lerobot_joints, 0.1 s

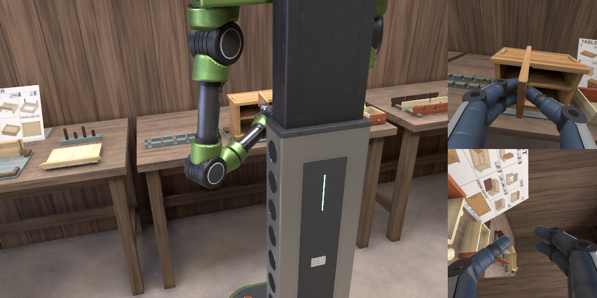R joints 22 -7 122 -15 -66 19, 551 -485 1017, 76 -64 2, -2 0 100, 33, tips 0 -26 145, 12 25 146, -12 25 147. L joints -58 -18 126 -42 -32 136, 445 -56 1017, 99 6 -16, 6 -100 0, 3, tips 0 10 144, 12 -10 147, -12 -10 146. Torso joints 609. Base. Camera -927 416 1489, 89 -18 -41, -22 -97 -5
{"right_j1.pos": 21.8, "right_j2.pos": -6.6, "right_j3.pos": 121.5, "right_j4.pos": -15.2, "right_j5.pos": -65.8, "right_j6.pos": 18.6, "right_grip.pos": 26, "right_thumb_x.pos": 0.0, "right_thumb_y.pos": -25.7, "right_thumb_z.pos": 145.3, "right_index_x.pos": 11.5, "right_index_y.pos": 24.5, "right_index_z.pos": 146.5, "right_middle_x.pos": -11.5, "right_middle_y.pos": 24.8, "right_middle_z.pos": 146.7, "left_j1.pos": -57.6, "left_j2.pos": -17.5, "left_j3.pos": 125.6, "left_j4.pos": -41.6, "left_j5.pos": -32.3, "left_j6.pos": 135.5, "left_grip.pos": 3, "left_thumb_x.pos": 0.0, "left_thumb_y.pos": 10.3, "left_thumb_z.pos": 144.1, "left_index_x.pos": 11.5, "left_index_y.pos": -9.9, "left_index_z.pos": 146.5, "left_middle_x.pos": -11.5, "left_middle_y.pos": -10.2, "left_middle_z.pos": 146.5, "t1.pos": 608.7, "forward.pos": 0.0, "left.pos": 0.0, "turn_left.pos": 0.0}

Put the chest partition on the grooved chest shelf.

{"right_j1.pos": 27.1, "right_j2.pos": -1.0, "right_j3.pos": 118.9, "right_j4.pos": -15.8, "right_j5.pos": -69.9, "right_j6.pos": 18.4, "right_grip.pos": 27, "right_thumb_x.pos": 0.0, "right_thumb_y.pos": -25.5, "right_thumb_z.pos": 145.0, "right_index_x.pos": 11.5, "right_index_y.pos": 24.0, "right_index_z.pos": 146.4, "right_middle_x.pos": -11.5, "right_middle_y.pos": 24.9, "right_middle_z.pos": 146.7, "left_j1.pos": -56.7, "left_j2.pos": -15.3, "left_j3.pos": 118.1, "left_j4.pos": -40.2, "left_j5.pos": -29.7, "left_j6.pos": 139.2, "left_grip.pos": 0, "left_thumb_x.pos": 0.0, "left_thumb_y.pos": -16.8, "left_thumb_z.pos": 128.0, "left_index_x.pos": 11.5, "left_index_y.pos": 14.5, "left_index_z.pos": 133.2, "left_middle_x.pos": -11.5, "left_middle_y.pos": 14.2, "left_middle_z.pos": 134.2, "t1.pos": 608.7, "forward.pos": 0.0, "left.pos": 0.1, "turn_left.pos": 0.0}
